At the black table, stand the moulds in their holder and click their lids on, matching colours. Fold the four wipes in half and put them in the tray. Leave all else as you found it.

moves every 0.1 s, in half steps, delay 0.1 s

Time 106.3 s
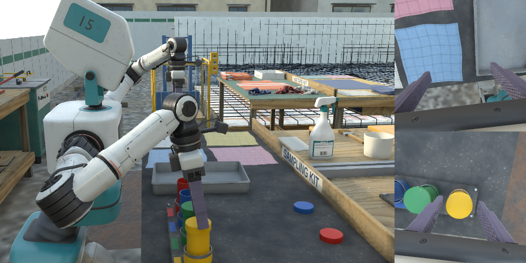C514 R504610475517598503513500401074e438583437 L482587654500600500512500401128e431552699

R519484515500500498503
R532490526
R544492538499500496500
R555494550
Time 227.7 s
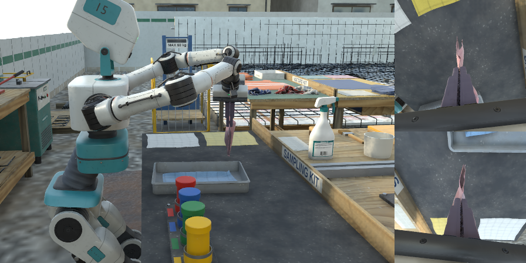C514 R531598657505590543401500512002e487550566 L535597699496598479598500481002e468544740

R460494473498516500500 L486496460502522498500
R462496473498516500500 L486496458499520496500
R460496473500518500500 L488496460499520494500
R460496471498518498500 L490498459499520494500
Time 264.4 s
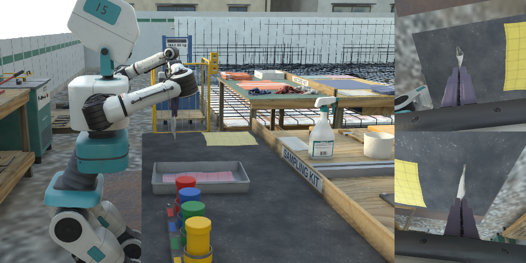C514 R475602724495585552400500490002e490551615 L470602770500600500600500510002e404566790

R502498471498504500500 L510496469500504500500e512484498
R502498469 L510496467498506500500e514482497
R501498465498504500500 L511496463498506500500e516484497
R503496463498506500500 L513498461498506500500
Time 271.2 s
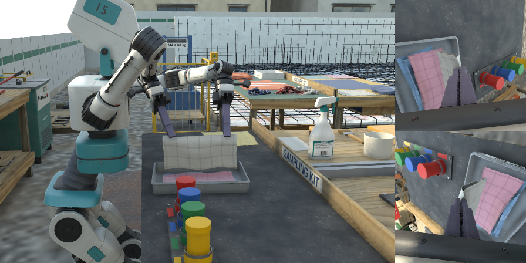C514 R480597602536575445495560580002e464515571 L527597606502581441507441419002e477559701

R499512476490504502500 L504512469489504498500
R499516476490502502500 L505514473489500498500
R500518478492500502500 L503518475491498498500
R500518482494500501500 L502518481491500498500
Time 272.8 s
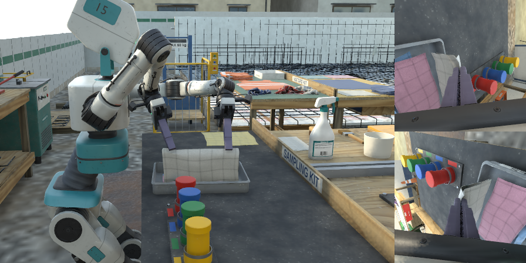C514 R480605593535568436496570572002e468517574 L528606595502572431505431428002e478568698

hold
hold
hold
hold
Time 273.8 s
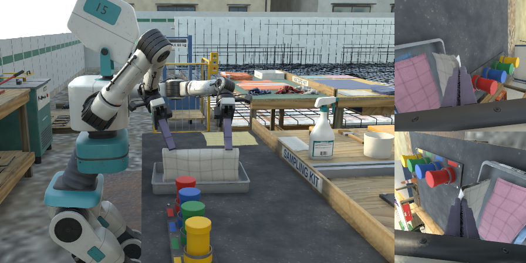C514 R480605593535568436496570572002e468517574 L528606595502572431505431428002e478568698

R497514507 L498512509504502499500
R497516507502502502500 L498514511504502499500
R496518511504502501500 L496516513504502501500
R496518513504502501500 L497516515504502501500
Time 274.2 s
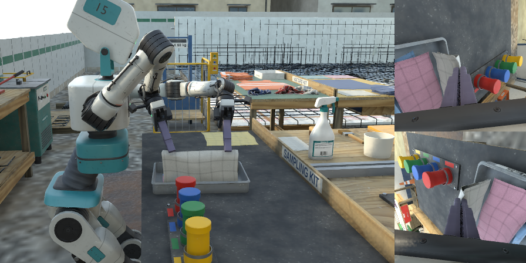C514 R480608594533570437496568573002e471518576 L527608597501574432504432427002e478569700

R497518515504502501500 L497516517504500499500
R497518517506502501500 L498516521506500499500
R496516521506500501500 L498516521506500501500
R496516521504500501500 L498514521506500501500
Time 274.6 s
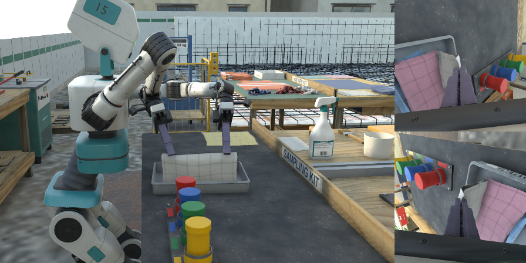C514 R479612598533572439496565576002e473520580 L527612601501576435504435424002e479570703

R496514521504500501500 L498514523
R498514523506500501500 L498514523504500499500
R498514523506500501500 L498516523506500501500
R496514523506502501500 L500514522506500501500
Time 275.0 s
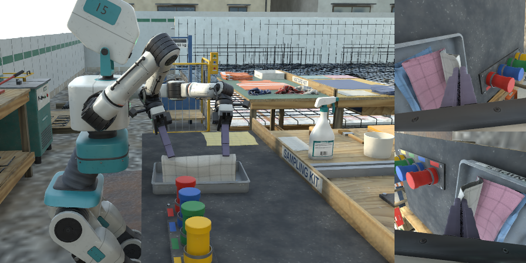C514 R479615602532575442496562578002e475521583 L526615606500578438504438422002e479570707

R497514525506502501500 L498514521506500501500
R496514523504500501500 L498516521
R498516521506500501500 L500516522506500499500
R498516521508500500500 L500516522506500501500
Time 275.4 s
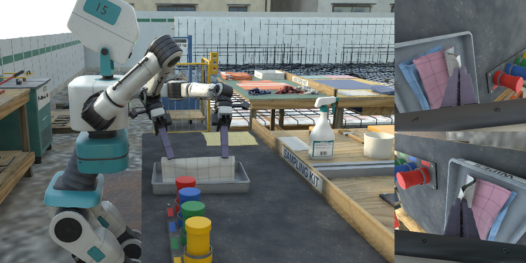C514 R478618607532577445496559580002e477522587 L526618610500581441504441419002e480571710

R498516521506500501500e503500514 L500514520506500501500
R498518521506500499500 L500516520508500500500
R498518521508500498500 L500518520508500500500
R498518519508500500500 L500518518506500501500
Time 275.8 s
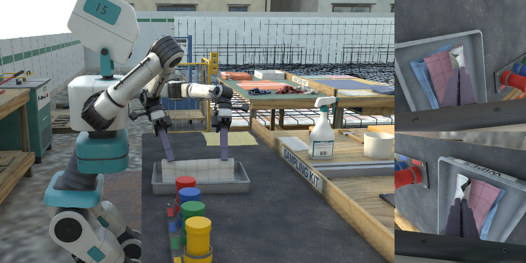C514 R478621612532579448496556583002e477523590 L525621615499583445504445417002e480571711

R500518518508500500500 L500518520506500501500
R500518520506498501500 L500518520506500501500
R498518521506498501500 L500518518508500500500
R498518519508500500500 L500518518508502500500
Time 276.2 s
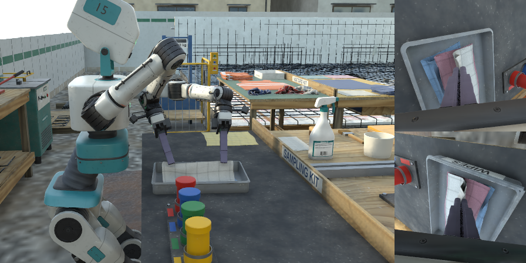C514 R478626616533582453495551586002e479525593 L525626619499586449505449414002e480571712

R498518519508500500500 L500516518508500500500
R500518518508500500500 L500518520508500500500
R499518516508500500500 L502516518508500500500
R499516515508500500500 L501516514506500501500
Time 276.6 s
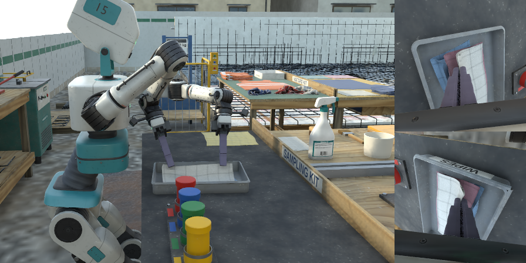C514 R477630620533585458495546589002e481527594 L525629623498589455505455411002e480571713

R498512513506500501500 L500512510506500501500
R498510511504502501500 L500510510
R500508508504500501500 L501508506504500499500
R499506504504500499500 L501506506
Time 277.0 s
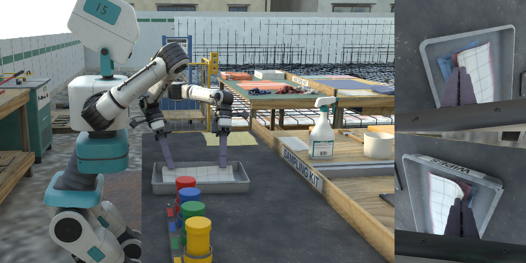C514 R477632623532586462495542591002e482528595 L525632626497591458505458409002e480572712

hold
hold
hold
R500500500500500502516 L500500500502500500516
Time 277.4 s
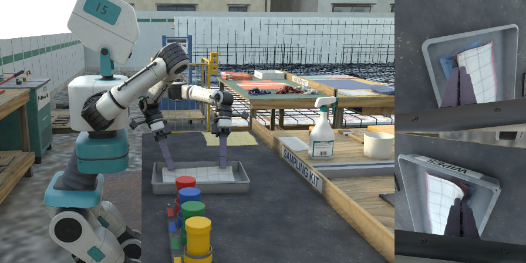C514 R477633623533587463495541591002e482528595 L525633626497591459505459409002e480572713

hold
hold
hold
hold
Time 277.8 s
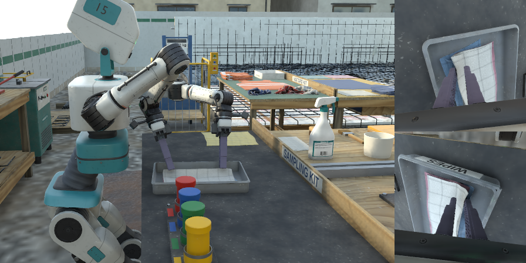C514 R477633623532587463495540591018e482528595 L525633626498591460505460409018e480571712

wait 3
R501492504 L498492502
R500484508500500498500 L499484506
R498474513 L500476512498500502500
R498470513 L498470513
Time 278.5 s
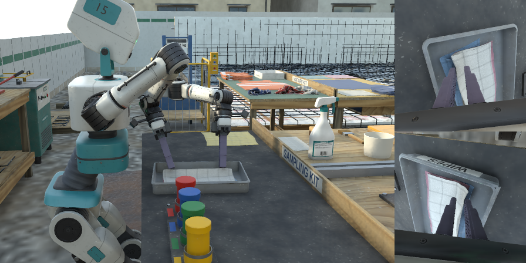C514 R477630624533587463495541591018e481527595 L525630627497591460505460409018e480570713

R500468512502500502500 L498466513502500502500
R500468510506500501500 L498466511506500501500
R500468510511500502500 L498468509509500502500
R498466511511500502500 L498468511511500502500
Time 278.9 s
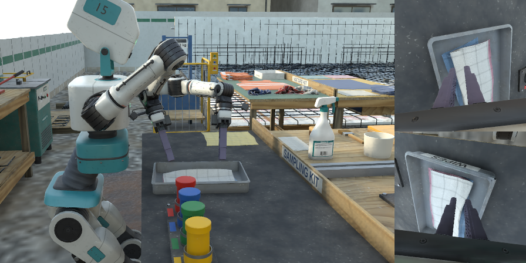C514 R477623627533588466495538593018e478524589 L524623630496592462505462408018e479565713

R498466511511500502500 L498468511513500502500
R500466510511500502500 L500466510513500502500
R500466508511500502500 L500466508511502504500
R500466508511502502500 L500466508511502504500
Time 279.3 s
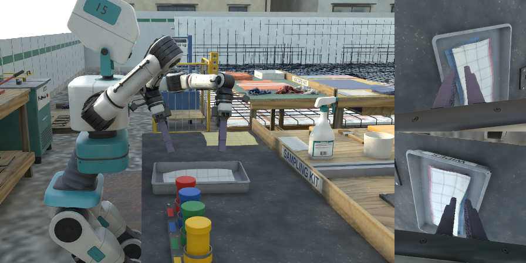C514 R477617629531591473495531595018e476522583 L524617632495595469506469405018e479561709

R499468506509502502500 L499468506511500502500
R499470504509500502500 L499470504509500502500
R499476504509500502500 L501476504506500501500
R500484502 L500484502506500501500
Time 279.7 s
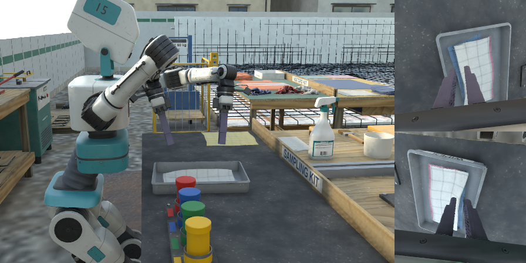C514 R476609631529593480495522597018e473522574 L524609633492597477506477403018e477556701

hold
R500498500500500500500 L500498500
hold
hold
R502500502502496500500 L502498508500496500500
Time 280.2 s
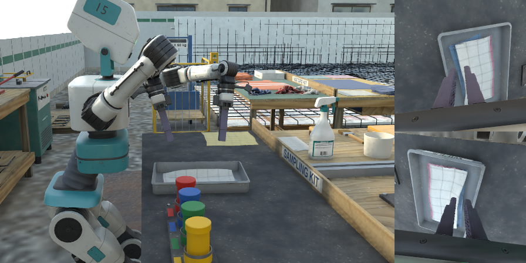C514 R476607631529594481495521598018e473522573 L524608633492597479506479402018e476555699

R507498503502490500503 L503498518502492502503
R509498502502486502500e497504482 L507498527502488502500
R511496504504484501506 L506496531503484504505
R513496506506480501500 L507494537505480503500
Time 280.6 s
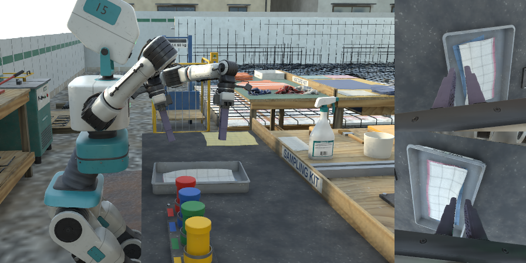C514 R478607631530594484488520597018e473522571 L525607637493598479511480403021e477555702

R516496507506478501503 L509494543505478503503
R520496508507476503500 L509496547505476505500
R524494509507474503503 L508496551505474505503
R524496509506472501500 L508496551507474505500
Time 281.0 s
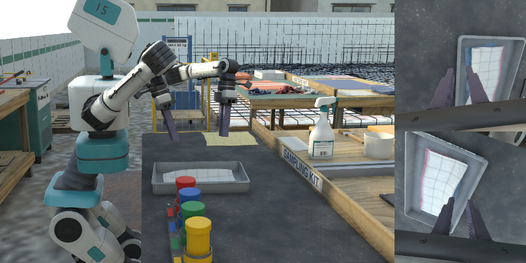C514 R482606633530595495470514594029e473528562 L527606647493598482530485406029e477553711

R525496511506472501503 L508496551507474505503
R527498511506474501500 L508496551505474505500
R529498511508474500500 L510498551505474505500
R529500513506474501500 L510500549505474505500
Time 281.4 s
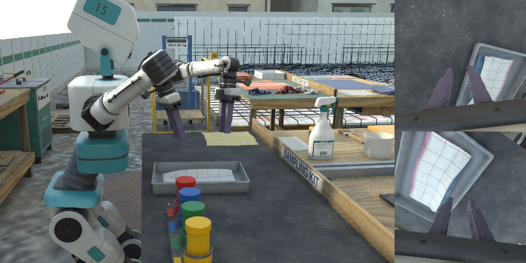C514 R487605635529595506451510587032e474534556 L529605659493599484549490413032e477552717

R531500512506472501500 L508500549505474503500e496490531
R534500516504472501500 L506500552503474504500
R536500517504474501500 L508500551501474504500
R538502519504474501500 L508502549499474504500
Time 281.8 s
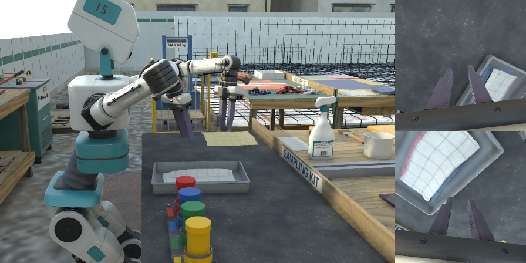C514 R494605638527595515436506577032e475538553 L530605668493599486563493423032e476551723

R541502520506472499500 L508502551499474504500
R543500522506472499500 L506502552501474504500
R545502524504472501500e512514508 L506502550501472504500
R546502528504472501500 L508502549501472504500
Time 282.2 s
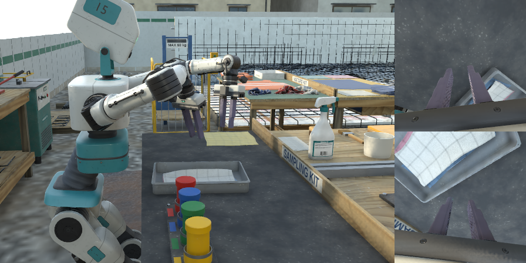C514 R504605643521595524420503560032e478544553 L532605681493598484579496439032e474552733

R546502528504472499500 L508502549501474504500
R548502527504472499500 L508502549501474504500
R548504527504472499500 L507502547501474504500
R548504527506474499500 L509504545499474504500
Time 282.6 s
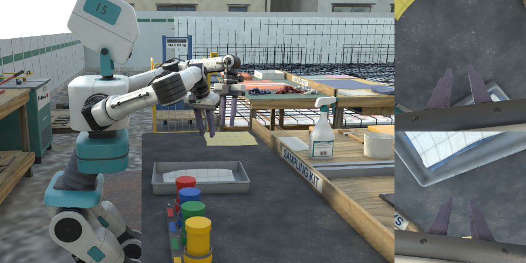C514 R514606649515594530409501542032e483548557 L533606691494598483590498457032e472552739

R548502527506474499500 L509504543498474502500
R548504527504474499500 L509504543500472502500
R549506529502474500500 L510506543500472500500
R551508529504474499500 L510508539498474500500
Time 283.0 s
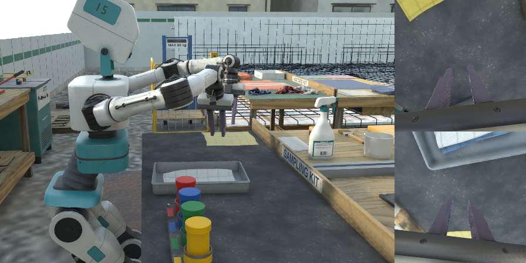C514 R524607655508593536403499523032e488553565 L535607701496598481597500476032e470553744

R551508531504474499500 L509510537498474500500
R551510531504474497500 L511510535498474500500
R549510531504476497500 L511510535498476500500
R544510528502480498500 L508510531498478500500
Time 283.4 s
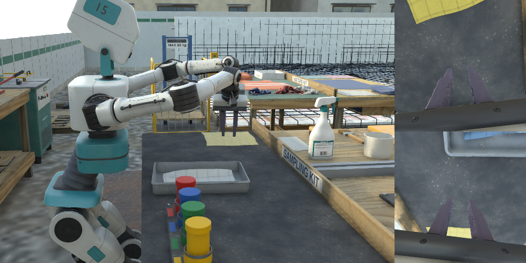C514 R535609662501592539400499503032e493557576 L537609709499598479600500496032e468554749

R540508525502482500500 L507508525498480500500
R533508520502484500500 L506508521498484500500e492496512
R528506517502488498500 L505506515500488500500e493494507
R521504512502492498500 L504504511500490500500
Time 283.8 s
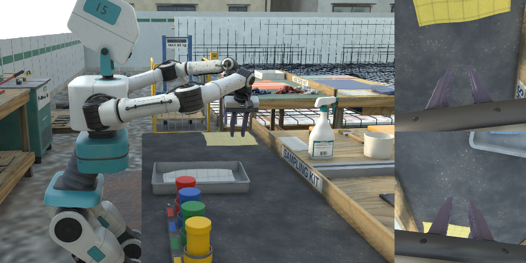C514 R543611667495592540401499490032e495560587 L539611714502597478600500509032e466554752

R514502507502494498500 L504504507500494500500
R507502503
L500500502
R500500500
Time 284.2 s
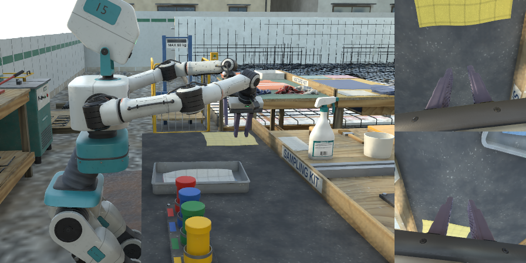C514 R546611668495591540401500486032e495560590 L540611715503597478599500513032e466555752

hold
B499500501
B494500508
B484500522
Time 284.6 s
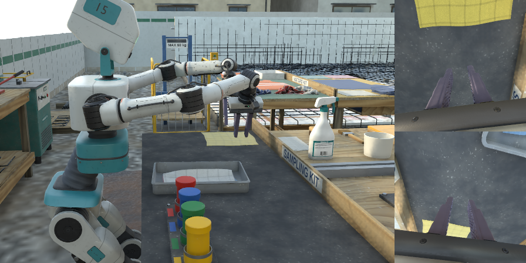C514 R545612669494591540401500486032e495560590 L538612717503597478599500514032e464555753

R498498502 L496498503500498498500 B472499538
R497496505 B461498552
R496498503500500500500 B453497561
R498498500 B449497568
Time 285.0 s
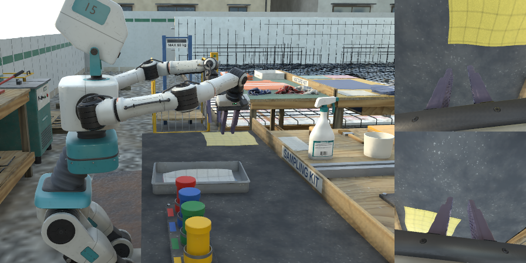C514 R526611688488591539404500471032e487561602 L512611733507597479596500529032e433555759

R498498500 B447497570
L498500500 B449497569
R500500500 B453497563
L502500500 B460497554
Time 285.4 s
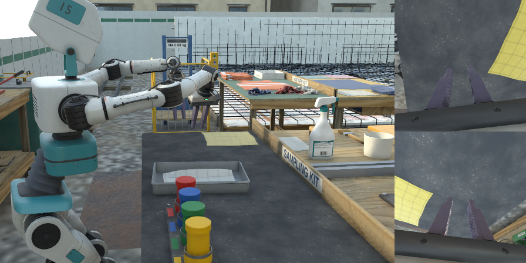C514 R497611706481591536411500454032e477560614 L475611748511597480589499546032e399555760

B469498542
R504502497 L504502499 B480499528
L504502499 B491500513
R505502497 L505502497 B499500507
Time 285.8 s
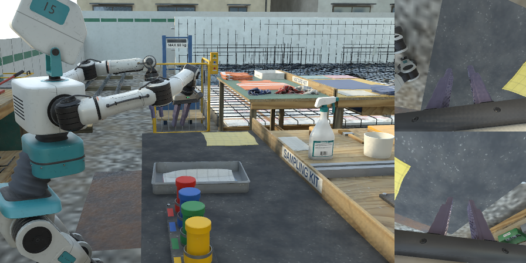C514 R478611714478591534417500444032e467560622 L452611754514597482583499556032e369555755

R504502499 B501500513
B501500525
L496500503 B500501537
R496500503 L496500503 B500501547
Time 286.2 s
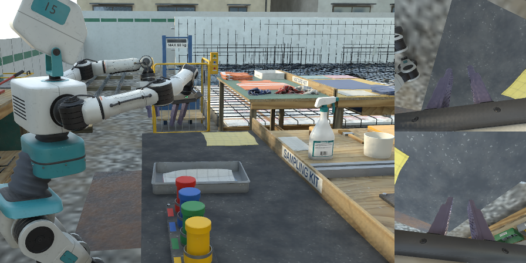C514 R473611723475591532421500439032e468561630 L444611760514597483579499561032e362555756

R498500502 B499500555
L498500502 B499500562
B500500569
R498500502 L498500500 B500500574
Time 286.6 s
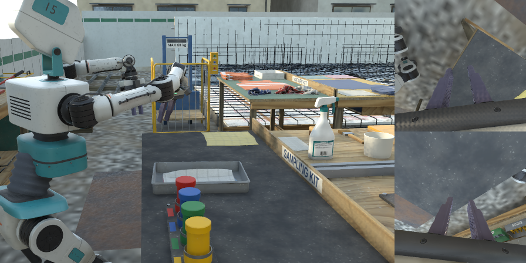C514 R454611743469591527434500425032e467561651 L419611775517597486566499575032e339555756

B500500577
B500500578
B500500579
L500500500 B500500577
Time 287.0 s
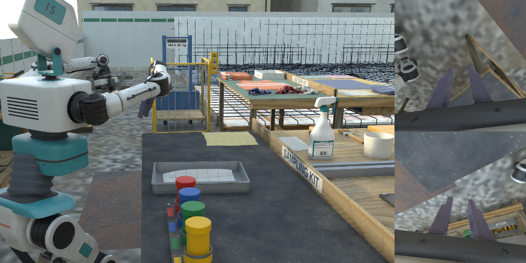C514 R426611764464591519453500412032e459561678 L384611787520597490547499588032e310555749

B500500574
B500500569
B500500562
B500500554
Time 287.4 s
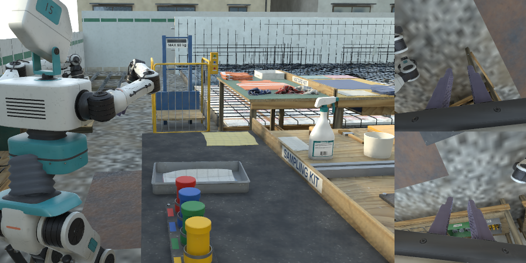C514 R397611777461591511473500404032e448561699 L351611790522597494527499596032e287555737

R502500500 L502500500 B500500546
B500500537
R502500500 B500500526
R502500500 L502500500 B500500514
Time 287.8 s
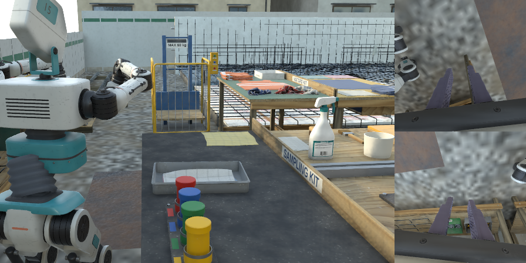C514 R380611781460591507484500401032e440561709 L333611788523597497516499599032e276555729

R504500499 L504500501 B502500505
B509500500
B521500499
B534500500
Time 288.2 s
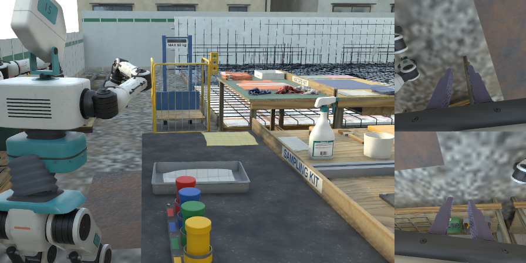C514 R380611784460591507485500401032e441561714 L333611792523597498515499599032e276555732

B545500501
R500502502 B553500500
B559500500
B563500500
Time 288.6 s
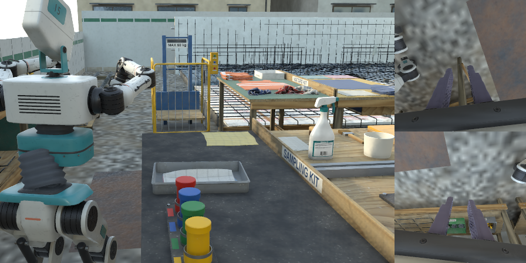C514 R383611807460591506485500401032e444561736 L336611814522597497515499599032e279555754

B564500500
B562500500
B558500501
B551500501
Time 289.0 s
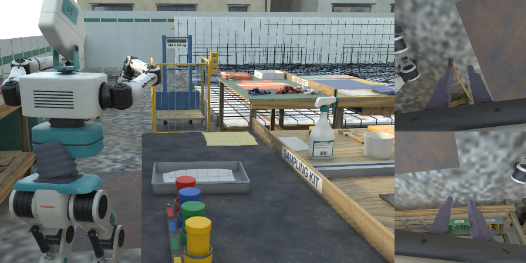C514 R387611834460591506485500401032e448561763 L340611841522597497515499599032e283555781

B543500500
B532500500
B520500500
B508500499
